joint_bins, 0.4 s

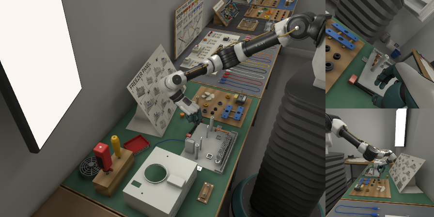R joints 11 51 72 92 -106 -108, 321 -456 42, -2 14 -99, -17 98 14, 19, tips 15 30 124, 24 64 125, 6 64 125, -10 40 66, -21 39 60. Torso joints 448. Base. Camera 1110 88 927, -56 -52 -64, -67 75 -3

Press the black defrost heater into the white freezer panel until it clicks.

129 125 124 123 128 125 51 128 128 128 128 128 128 128 128 128 128 128 128 128 128 128 128 128 128 128
